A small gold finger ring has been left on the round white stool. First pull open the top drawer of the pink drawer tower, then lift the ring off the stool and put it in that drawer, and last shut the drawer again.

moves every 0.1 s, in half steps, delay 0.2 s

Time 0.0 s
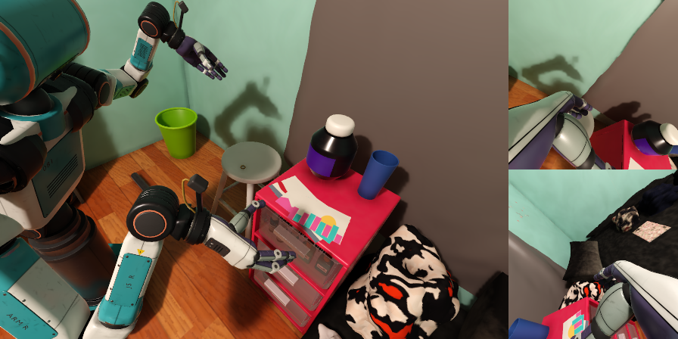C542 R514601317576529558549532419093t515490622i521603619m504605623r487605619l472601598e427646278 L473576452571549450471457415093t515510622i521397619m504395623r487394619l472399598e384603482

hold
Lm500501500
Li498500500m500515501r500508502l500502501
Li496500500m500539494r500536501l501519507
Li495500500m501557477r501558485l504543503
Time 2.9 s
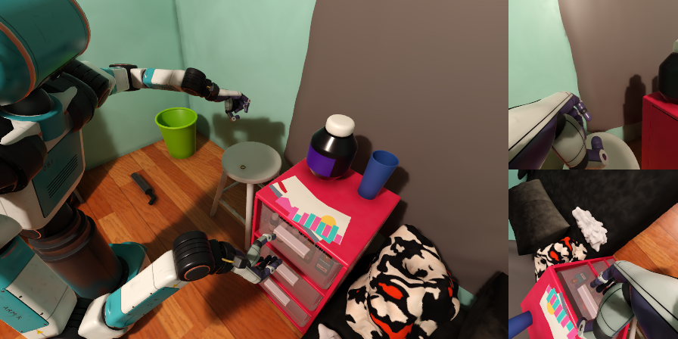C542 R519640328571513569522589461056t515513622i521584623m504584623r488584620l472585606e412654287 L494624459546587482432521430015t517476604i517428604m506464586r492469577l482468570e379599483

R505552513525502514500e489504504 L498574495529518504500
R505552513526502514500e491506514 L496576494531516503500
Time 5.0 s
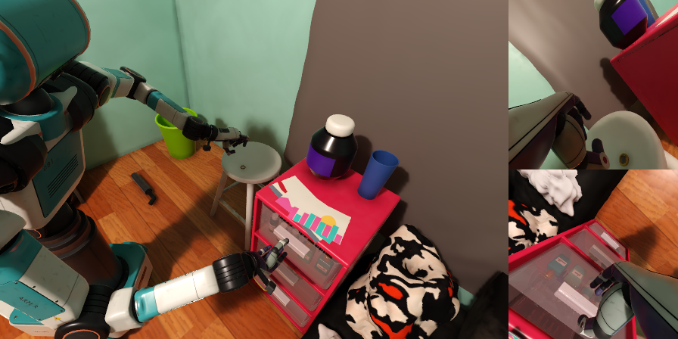C542 R530665345571500570500600500046t515517622i521581623m504575623r488577620l472581606e417654294 L491661456540591514415542468019t517478605i517426605m506463587r492469578l482468570e382604481

R515502516t500502500i500495500m500494500r500494500l500496501 L500500500
R508498510t500503500i500495500m500494500r500494500l500495501
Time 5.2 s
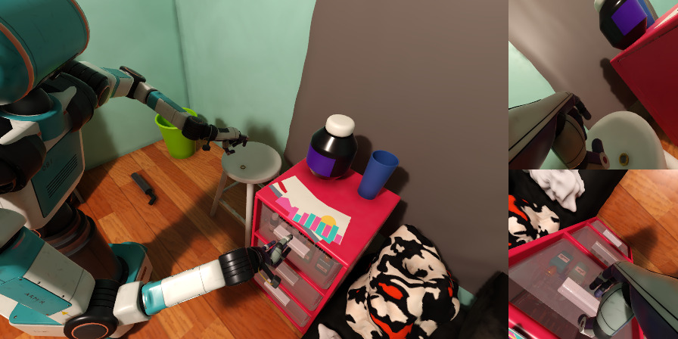C542 R533665348571500570500600500042t515518622i521578623m504571623r488573620l472579607e420653297 L491661456540590514415543468019t517478605i517426605m506463587r492469578l482468570e382604481

R504498506t500505500i500495500m500494500r500494500l500495501
Rt500505500i500495500m500494500r500494500l501495500
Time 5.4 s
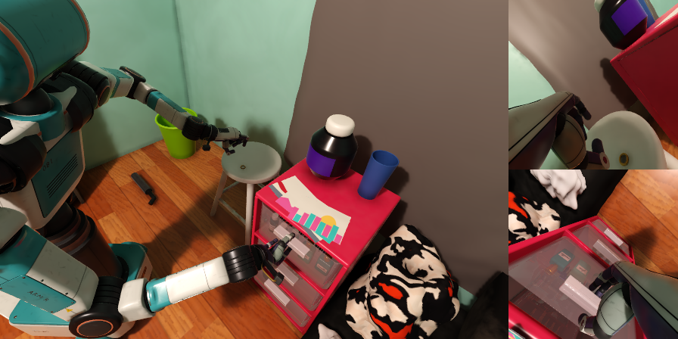C542 R535665350571500570500600500037t515519622i521575623m504568623r488570620l472577607e422652298 L491661456540590514415543468019t517478605i517426605m506463587r492469578l482468570e382604481

Rt500505500i500495500m500494500r500494500
Rt500505500i500495500m500494500r500494500l500496500
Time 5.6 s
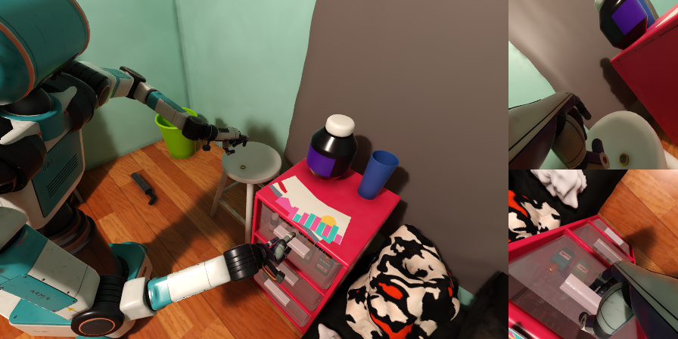C542 R535665351571500570500600500031t515522622i521572623m504564623r488566620l472573608e422652299 L491661456540591515415543468019t517478605i517426605m506463587r492469578l482468570e382604481

R499500497t500505500i500495500m500494500r500494500l500495500
Rt500506500i500495500m500494500r500494500l500494500
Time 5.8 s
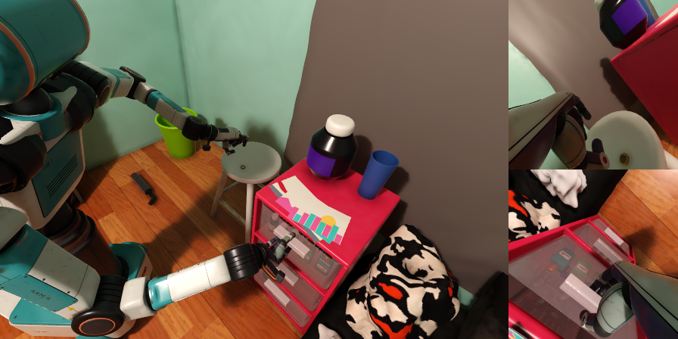C542 R535665351571500570500600500025t515525622i521568623m504560623r488562620l473571608e422652299 L491661456540591515415543468019t517478605i517426605m506463587r492469578l482468570e382604481

R499500497t500506499i500494499m500494499r500494500l500495500
R499498497t500506500i500495499m500498499r500499499l500495500 L500498500
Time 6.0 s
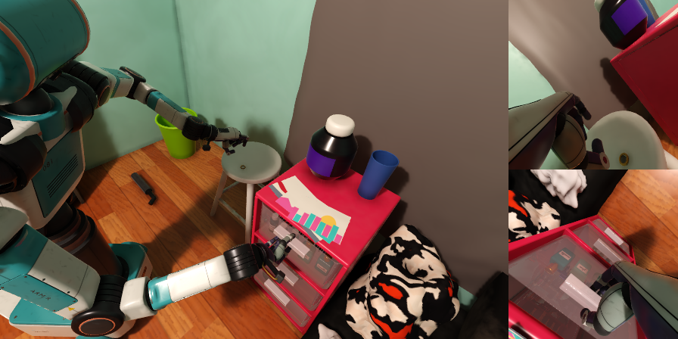C542 R535665351571500570500600500018t515528622i521565623m504556623r488558620l472567608e422652299 L491661456540591514415543468019t517478605i517426605m506463587r492469578l482468570e382604481

Rt500501499i500496499l500495500
Rt500501500i500499500l500495500
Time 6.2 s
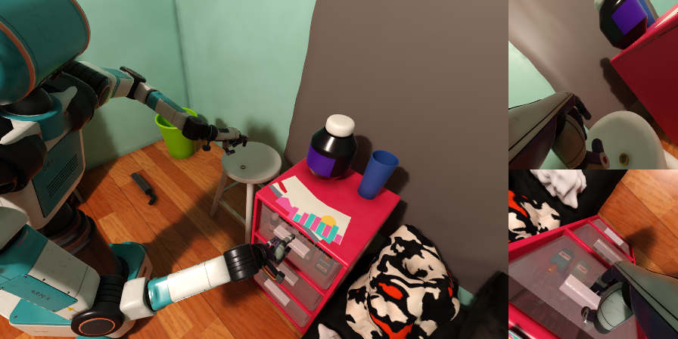C542 R535666350571500570500600500013t515530622i521561622m504554624r487557621l472564608e422652299 L491661456540591514415542468019t517478605i517426605m506463587r492469578l482468570e382604481

R499498497t501507498i500502500m500496499r500498499l500499500
Rt502516495i500497499m500495498l501498500
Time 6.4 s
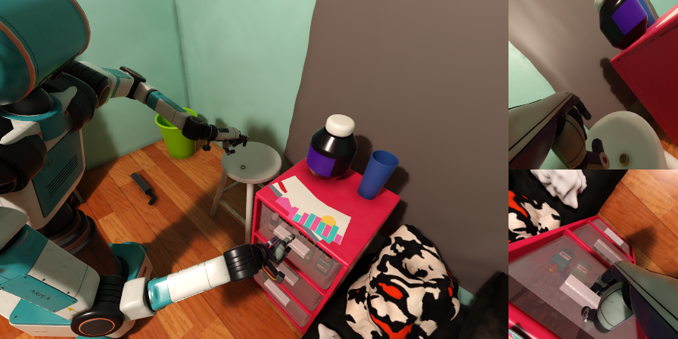C542 R535665350571500570500600500012t515530622i521560622m504555623r487558620l472562608e422652299 L491661456540591514415543468019t517478605i517426605m506463587r492469578l482468570e382604481

Rt503523491i500492498m500493497r500497499l501496499
Rm501492496
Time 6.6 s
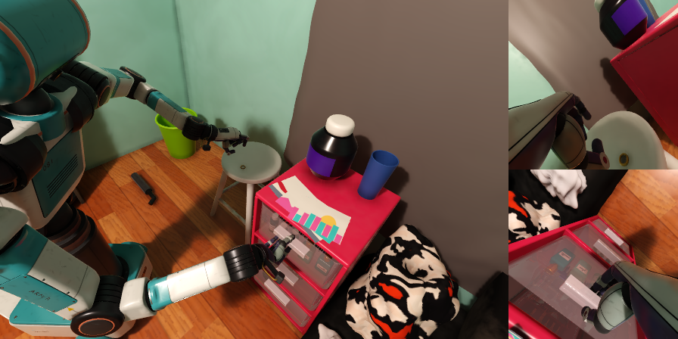C542 R535665350571500570500600500012t515531622i521561622m504554623r487557619l472562608e422652299 L491661456540591514415543468019t517478605i517426605m506463587r492469578l482468570e382604481

Rr501496499
Rl501499500
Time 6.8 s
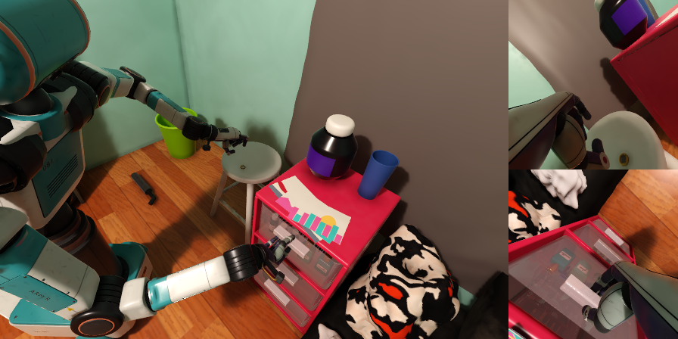C542 R535665350571500570501600500009t515532622i521559622m503554623r487557619l472561608e422652299 L491661456540591514415543468019t517478605i517426605m506463587r492469578l482468570e382604481

R494498495t502522491 L500500500
R486498487 L500502500499500502500
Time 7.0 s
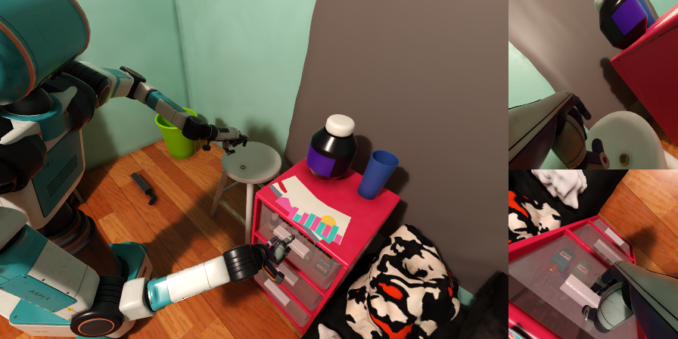C542 R535665350571499570501600500009t515532622i521559622m504553623r487557619l472561608e422652299 L491661456540591514415543468019t517478605i517426605m506463587r492469578l482468570e382604481

R473498472i499493498l501496499 L501506503497500505500
R458498457 L503510503498500508500
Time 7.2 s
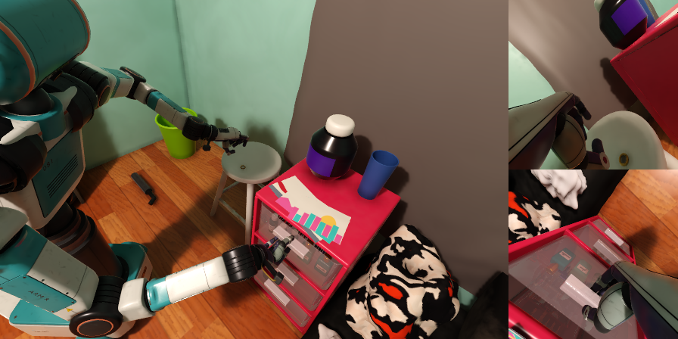C542 R535665350571499570501600500009t515532622i521559622m504554623r488557620l472562608e422652299 L491661456540591514415542468019t517478605i517426605m506463587r492469578l482468570e382604481

R446498446e449510452 L505514504497500512500
R438498438l501499500e442508445 L506518507492500516500
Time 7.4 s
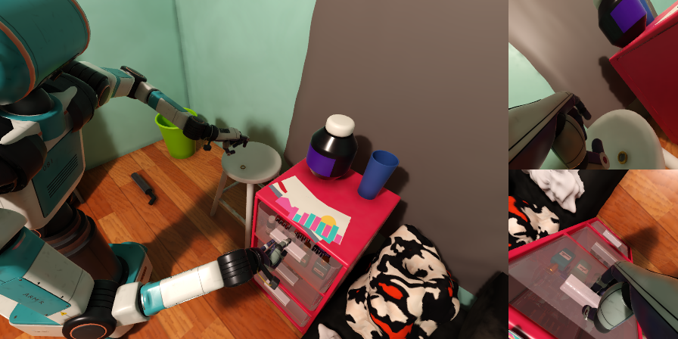C542 R531665346571499570501600500009t515532622i521559622m504554623r488557620l472562608e419653297 L491662456537592514414540468019t517478605i517426605m506463587r492469578l482468570e383604482

R435498435 L507522508492500518500
R435498435 L507524508493500519500
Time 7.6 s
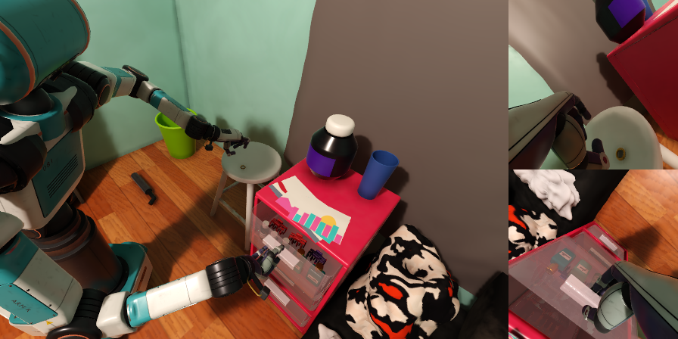C542 R525665340571500570501600500009t515532622i520559622m504554623r488557620l472562608e413654292 L492664457533594512412535467019t517478605i517426605m506463587r492469578l482468570e385603482

R435498435t503521492l500497500 L508524506493500519500
R433498436 L508524506493498519500
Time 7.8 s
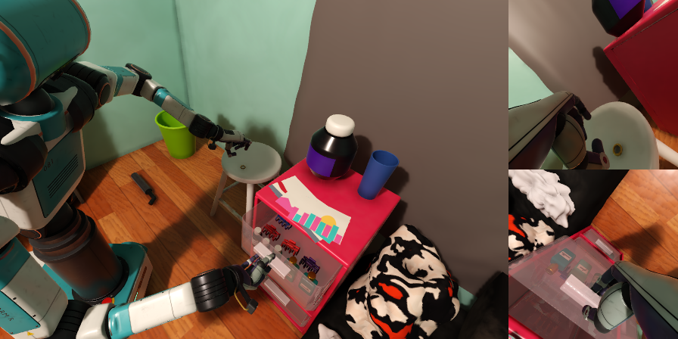C542 R518665333571499570501600500009t515533622i520559622m504554623r488557620l473562608e406655286 L493667458526596509410527466019t517478605i517426605m506463587r492469578l482468570e388602483

R434500437 L507526508493498519500
R434500437l501495499 L508524506492500518500
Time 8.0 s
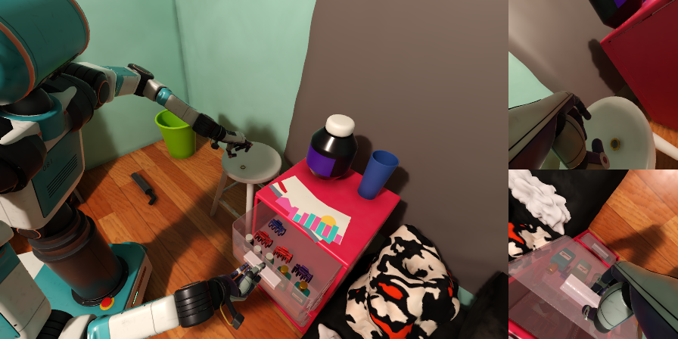C542 R510665326571500570501600500009t515533622i520559622m504554623r488557620l472562608e398655281 L493670459519598507408520465019t517478605i517426605m506463587r492469578l482468570e390602483

R438498438 L508520506492500516500
R441498442 L506516505494500513500
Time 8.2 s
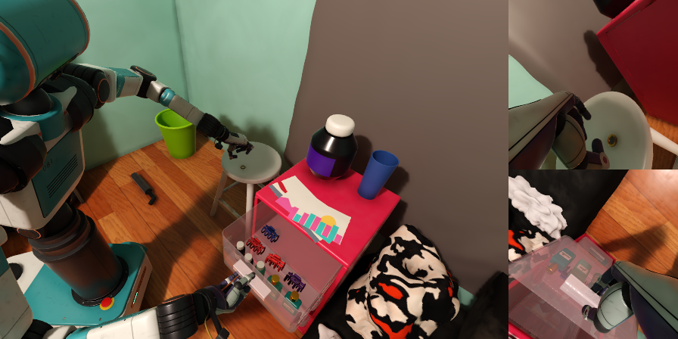C542 R503665319571499570501600500009t515532622i520559622m504554623r488557620l472562608e391654276 L494673459512599505407513464019t517478605i517426605m506463587r492469578l482468570e393603482

R451498453m500493497l501498500e450476461 L503512503496500509500
R466498469 L501508503498500508500
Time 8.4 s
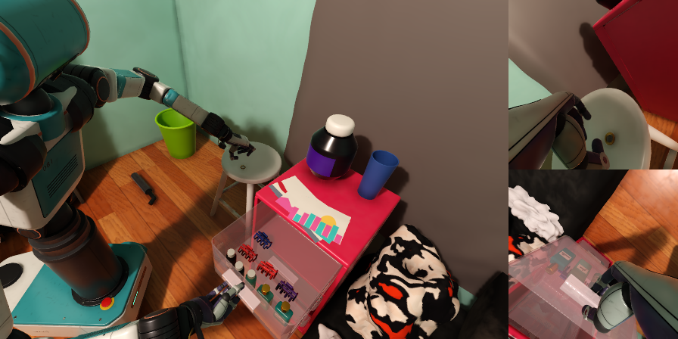C542 R497665312571500570501600500009t515532622i520559622m504554623r488557620l472561608e383652271 L494675460506600502407506464019t517478605i517426605m506463587r492469578l482468570e395604482

R483498484
R494498495l500495499
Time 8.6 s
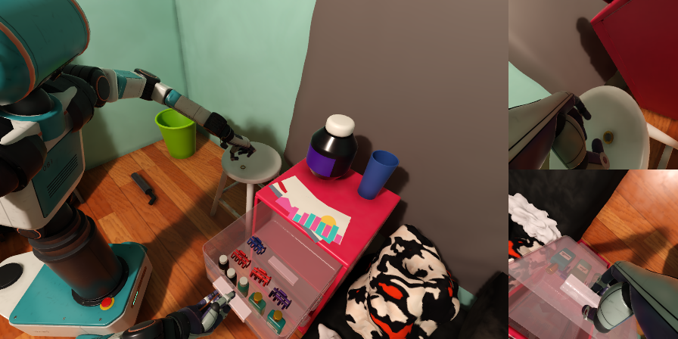C542 R492665308571499570501600500009t515533622i520559622m504554623r488557620l473562608e377649267 L495676460502600500407502464019t517478605i517426605m506463587r492469578l482468570e396605481

hold
hold
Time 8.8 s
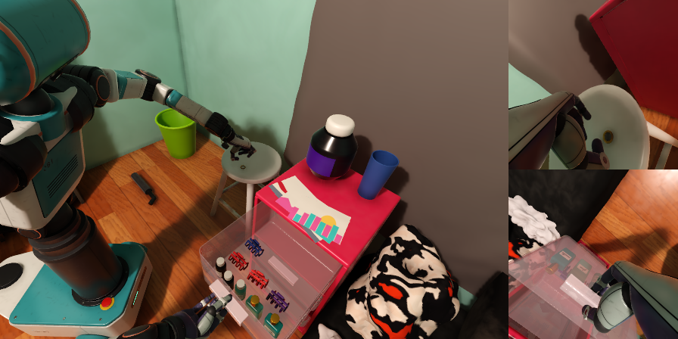C542 R491665306571499570501600500009t515533622i520559622m504554623r488557620l473562608e375648266 L495677460501600501407501464019t517478605i517426605m506463587r492469578l482468570e397606481

Rl501498500
hold
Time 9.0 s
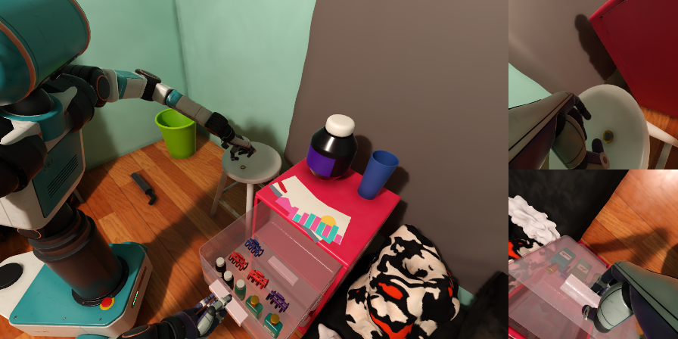C542 R491665306571499570501600500009t515533622i520559622m504554623r488557620l472561608e375648266 L495677460501600501407501464019t517478605i517426605m506463587r492469578l482468570e397605481

hold
R497498501r500497499l501495499
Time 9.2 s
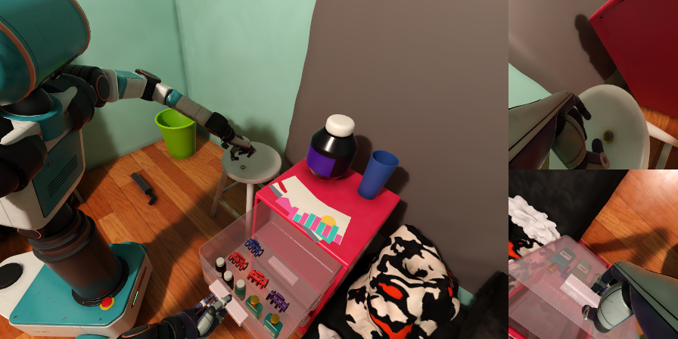C542 R490665306571499570501600500009t515533622i520559622m504554623r488557620l472562608e375648266 L495677460501600501407501464019t517478605i517426605m506463587r492469578l482468570e397605481

hold
hold
Rt502521492l500498500 L500506500
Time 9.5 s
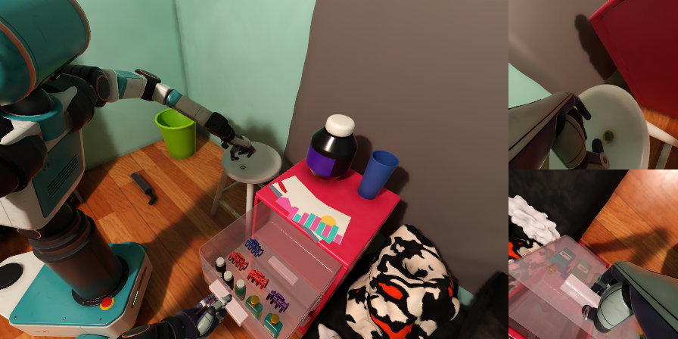C542 R490665306571499570501600500009t515533622i520559622m504554623r488557620l473562608e375648266 L495677460501600501407501464019t517478605i517426605m506463587r492469578l482468570e397605481

L500514500
L500530500
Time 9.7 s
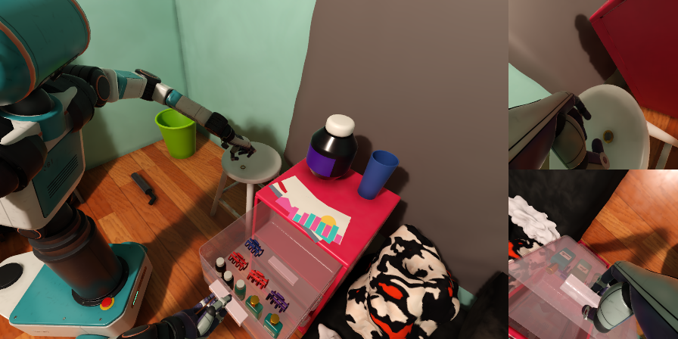C542 R490665306571499570501600500009t515533622i520559622m504554623r487557620l473561608e375648266 L495677460501600501407501464019t517478605i517426605m506463587r492469578l482468570e397605481

Rl500495499 L501542503
L501542503
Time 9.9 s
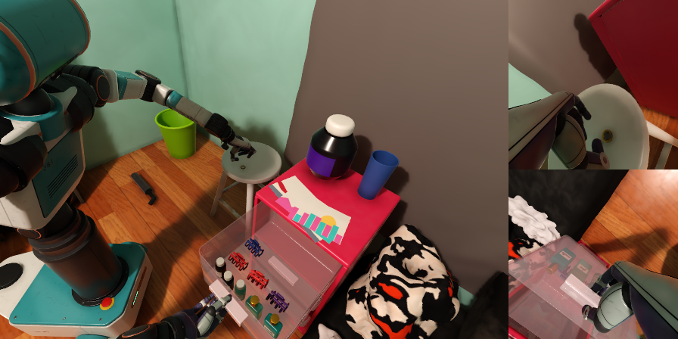C542 R490665306571499570501600500009t515533622i520559622m504554623r487557620l473562608e375648266 L495678460501600501407501464019t517478605i517426605m506463587r492469578l482468570e397607481

L500536500
Rt501521492l501498500 L500530500
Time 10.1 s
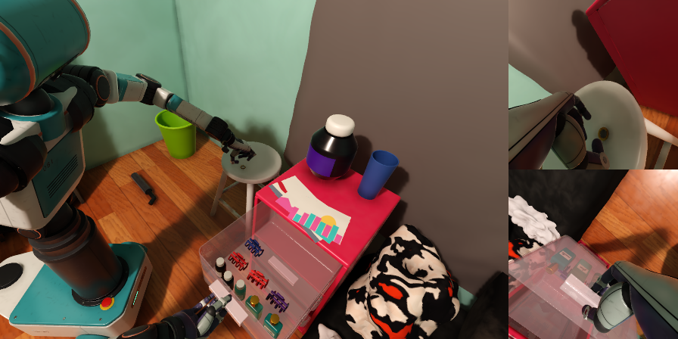C542 R490665306571499570501600500009t515533622i520559622m504554623r487557620l472562608e375648266 L495683460501600501407501464019t517478605i517426605m506463587r492469578l482468570e397610479

L500524500
L500516500
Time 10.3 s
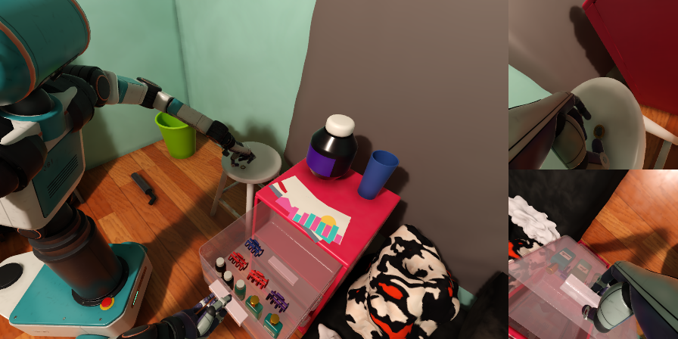C542 R490665306571499570501600500009t515533622i520559622m504554623r487557620l472561608e375648266 L495687460501600501407501464019t517478605i517426605m506463587r492469578l482468570e397613478

Rl500495499 L498510499
R498498504
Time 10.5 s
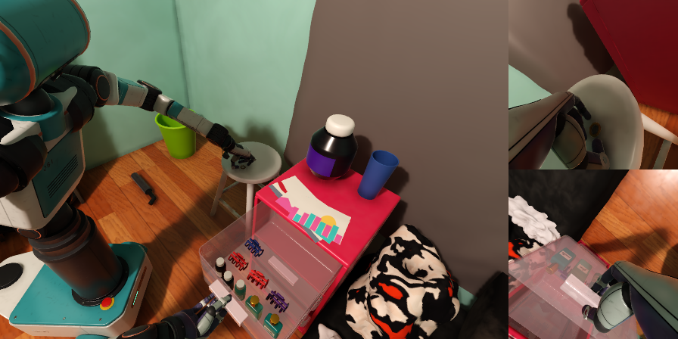C542 R490665306571499570501600500009t515533622i520559622m504554623r487557620l473562608e375648266 L495690460501600501407501464019t517478605i517426605m506463587r492469578l482468570e397615477

hold
R499498502l501498500 L498510499
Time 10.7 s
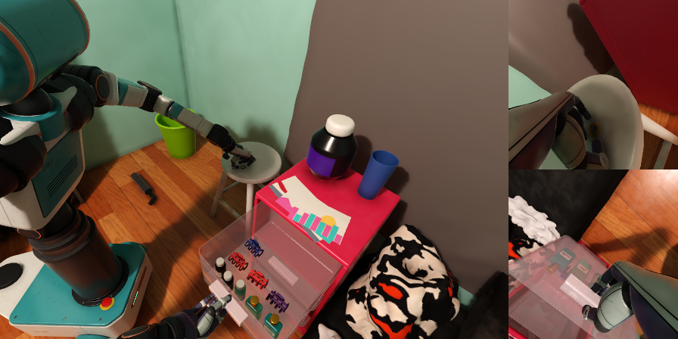C542 R490665306571499570501600500009t515533622i520559622m504554623r487557620l473562608e374648266 L495690460501600501407501464019t516478604i517426605m506463587r492469578l482468570e397615476

R500498504 L497510501
Lt501499500i500501501
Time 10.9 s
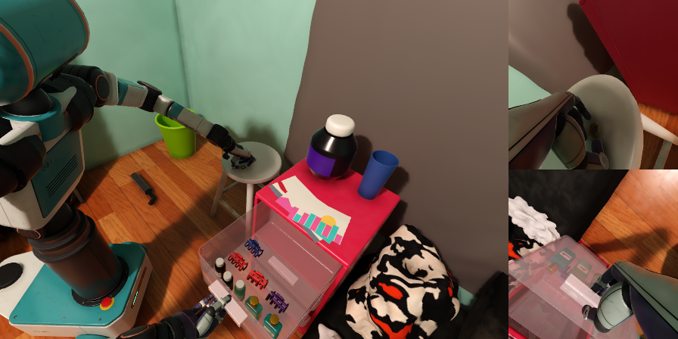C542 R490665306571499570501600500009t515533622i520559622m504554623r487557620l472561608e374648266 L495690460501600501407502464018t516478604i517426605m506463587r492469578l482468570e397615476

Rl500495499 Lt501495500i500504501
hold
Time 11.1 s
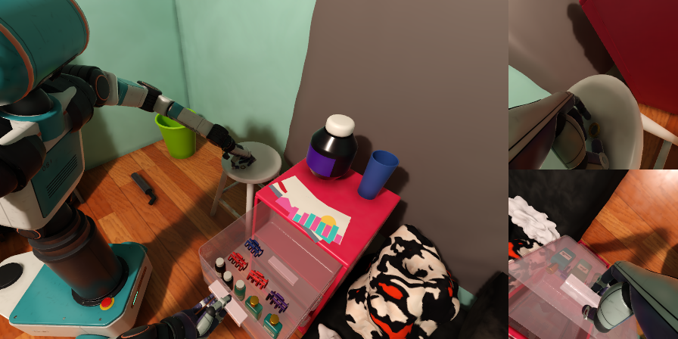C542 R490665306571499570501600500009t515533622i520559622m504554623r487557620l473562608e375648266 L495690460501600501407501464018t516478604i517426605m506463587r492469578l482468570e397615476

Lt501496500i500504501
R497498501l501498500 L495510497t501498500i501504501
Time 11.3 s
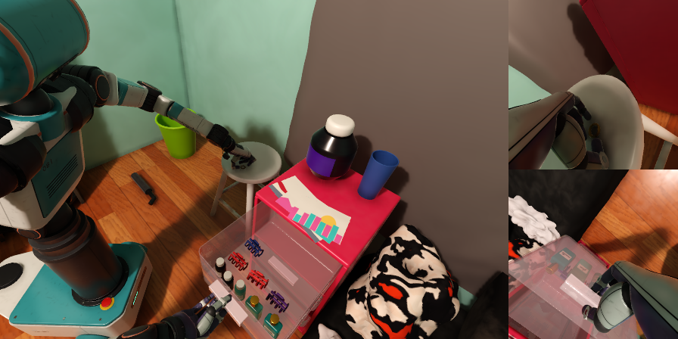C542 R490665306571499570501600500009t515533622i520559622m504554623r487557620l472561608e375648266 L496690460502600501407502464016t516476604i517427605m506463587r492469578l482468570e397615476

Lt501498500i501504500
Li501505500
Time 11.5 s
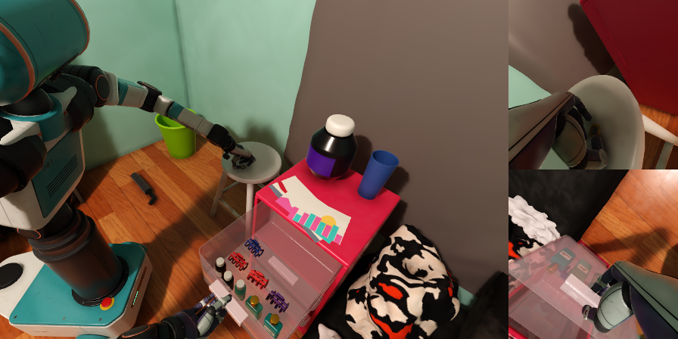C542 R490665306571499570501600500009t515533622i520559622m504554623r487557620l472561608e375648266 L496690461502600501407502464013t517474604i517428605m506463587r492469578l482468570e397615476

Rt501520492l500495499 Lt500498500
R499498502 Lt500497500i500504500
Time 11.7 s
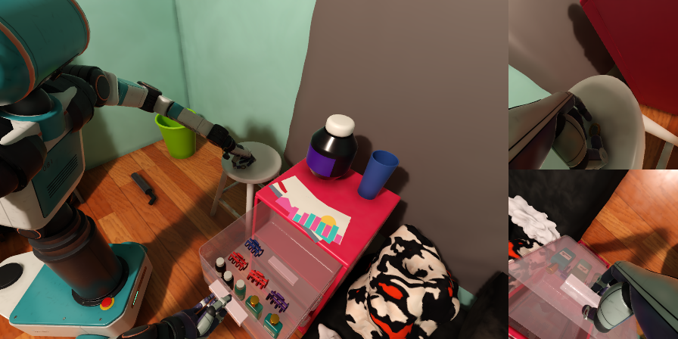C542 R490665306571499570501600500009t515533622i520559622m504554623r487557620l473562608e375648266 L496690461502600501407502464011t517473604i518430605m506463587r492469578l482468570e397615476

L494510499i500504500
Rl501498500 Lt500497500i500504500
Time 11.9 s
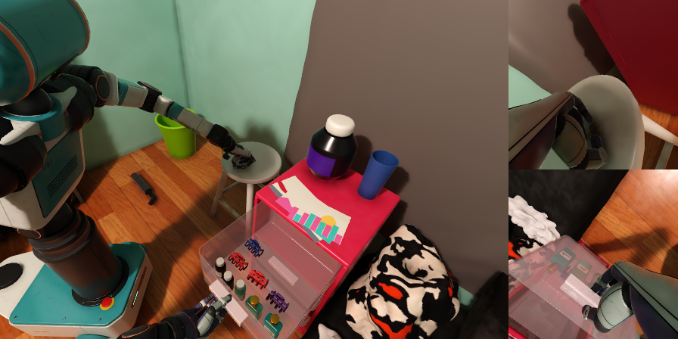C542 R490665306571499570501600500009t515533622i520559622m504554623r487557620l472561608e375648266 L496690461502600501407502464009t517472604i518432604m506463587r492469578l482468570e397615476

Li500504500
Lt501502500i500500501
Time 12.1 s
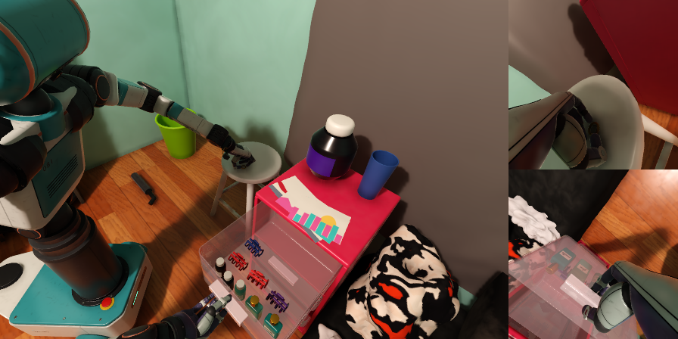C542 R490665306571499570501600500009t515533622i520559622m504554623r487557620l472561608e375648266 L496690460502600501407502464006t517470604i518434604m506463587r492469578l482468570e397615476

Rl500495499 Lt500499499i500502500m500501498r500500499l501500499
Lt501496498i501505498m500502496r500501496l501501497
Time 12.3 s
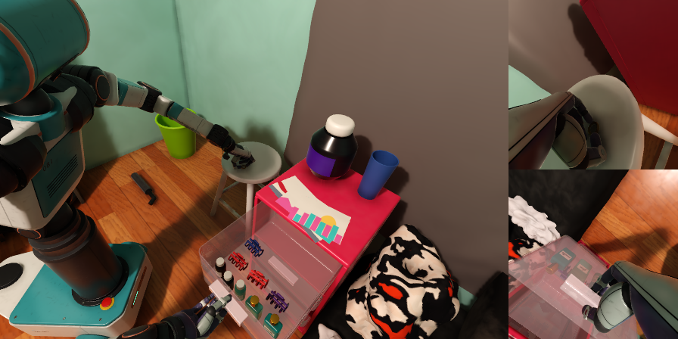C542 R490665306571499570501600500009t515533622i520559622m504554623r487557620l473562608e375648266 L496690460502600501407502464005t517470604i518435604m506463587r492469578l482468570e397615476

Lt501494498i501506498m500502496l502501496
Rr500498499l501498500 L495506497m500502496r500501496l502501496
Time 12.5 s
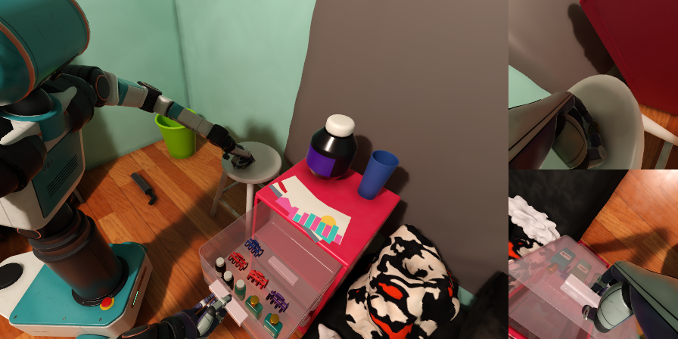C542 R490665306571499570501600500009t515533622i520559622m504554623r487557620l472561608e375648266 L496690461502600501407502464005t517470603i518436604m506464586r492469577l482468570e397615476

L496498498m500502496r500501496l502500496
L496490498t500496499i500504500m500502496r500501496l501501496
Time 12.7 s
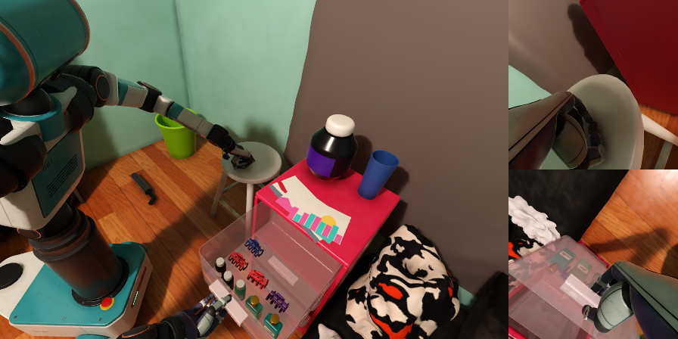C542 R490665306571499570501600500009t515533622i520559622m504554623r487557620l472561608e375648266 L496690460502600501407502464003t518469603i518437603m506465583r492470575l483469567e397615476

Rl500495499 L497482501i501505499m500501496r500501496l501500497
L499478502t500494498i501507497m500501496r500501496l500500497
